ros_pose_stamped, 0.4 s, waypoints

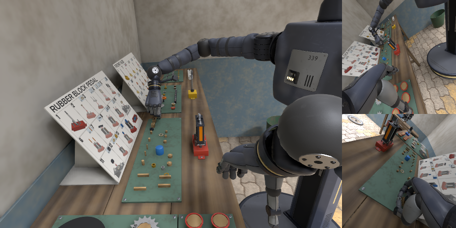R 527 -371 22, 0 0 -100, 34 94 0, 0, tips 17 35 106, 19 56 108, 6 44 64, -10 41 57, -22 41 52. L 496 265 140, 1 0 -100, 11 99 0, 96, tips 15 12 123, 21 -106 124, 4 -106 125, -13 -107 122, -28 -104 102. Base. Camera 708 494 447, -24 -87 -42, -95 30 -7
right_pose: {position: {x: 0.5268, y: -0.3712, z: 0.0215}, orientation: {x: -0.171, y: -0.985, z: 0.002, w: 0.001}}
right_gripper: {position: 0.0000}
right_thumb: {thumb_x: 0.0173, thumb_y: 0.0349, thumb_z: 0.1058}
right_index: {index_x: 0.0187, index_y: 0.0557, index_z: 0.1082}
right_middle: {middle_x: 0.0064, middle_y: 0.0437, middle_z: 0.0641}
right_ring: {ring_x: -0.0099, ring_y: 0.0414, ring_z: 0.0573}
right_little: {little_x: -0.0217, little_y: 0.0407, little_z: 0.0521}
left_pose: {position: {x: 0.4961, y: 0.2645, z: 0.1404}, orientation: {x: 0.054, y: 0.999, z: 0.001, w: 0.004}}
left_gripper: {position: 0.0960}
left_thumb: {thumb_x: 0.0150, thumb_y: 0.0120, thumb_z: 0.1231}
left_index: {index_x: 0.0211, index_y: -0.1057, index_z: 0.1242}
left_middle: {middle_x: 0.0040, middle_y: -0.1062, middle_z: 0.1253}
left_ring: {ring_x: -0.0126, ring_y: -0.1069, ring_z: 0.1215}
left_little: {little_x: -0.0282, little_y: -0.1044, little_z: 0.1022}
base: {forward: 0.0000, left: 0.0000, turn_left: 0.000}

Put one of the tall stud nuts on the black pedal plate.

right_pose: {position: {x: 0.5073, y: -0.3216, z: 0.0503}, orientation: {x: -0.260, y: -0.966, z: 0.002, w: 0.001}}
right_thumb: {thumb_x: 0.0182, thumb_y: 0.0393, thumb_z: 0.1040}
right_index: {index_x: 0.0192, index_y: 0.0513, index_z: 0.1057}
right_middle: {middle_x: 0.0064, middle_y: 0.0447, middle_z: 0.0628}
right_ring: {ring_x: -0.0100, ring_y: 0.0415, ring_z: 0.0570}
right_little: {little_x: -0.0214, little_y: 0.0408, little_z: 0.0516}
left_pose: {position: {x: 0.4958, y: 0.2644, z: 0.1408}, orientation: {x: 0.054, y: 0.999, z: 0.001, w: 0.005}}
base: {forward: 0.0001, left: 0.0000, turn_left: 0.000}
